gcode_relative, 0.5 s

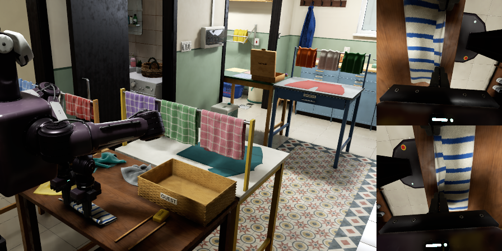R 258 -65 45, -1 0 -100, 100 1 -1, 2. L 258 71 46, -1 0 -100, -100 -1 1, 2. Base. Camera -409 -1050 839, 75 56 -34, 61 -79 3

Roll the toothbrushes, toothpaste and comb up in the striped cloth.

T1 G91 G1 X-1.5 Y-0.3 Z-25.4 A0.0 B0.0 C0.0 S2.8
T2 G91 G1 X-1.3 Y0.3 Z-26.0 A0.0 B0.0 C0.0 S2.8
